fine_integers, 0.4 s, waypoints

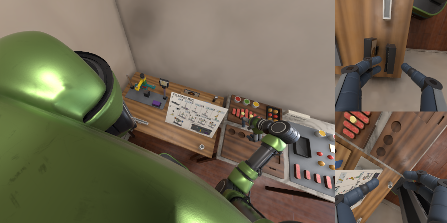R 524 -218 321, 5 -6 -100, -58 -81 2, 46, tips 0 -32 129, 12 31 131, -12 31 131. L 190 634 113, 0 0 -100, -97 -24 0, 43, tips 0 31 145, 12 -29 146, -12 -29 146. Base. Camera 83 37 1029, 35 25 -90, 58 -81 0
52448,-21785,32051,29497,-9430,1068,4623,0,-3240,12943,1151,3123,13054,-1151,3063,13062,19001,63413,11267,24774,-19299,-48,4252,0,3077,14499,1152,-2898,14641,-1152,-2872,14634,0,0,0

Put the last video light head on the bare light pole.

52456,-21839,32035,29503,-9432,1066,4675,0,-3310,12922,1152,3131,13045,-1152,3005,13031,19001,63527,8528,24800,-19336,-43,3095,0,2461,14498,1151,-2138,14638,-1151,-2226,14631,7,-43,-3
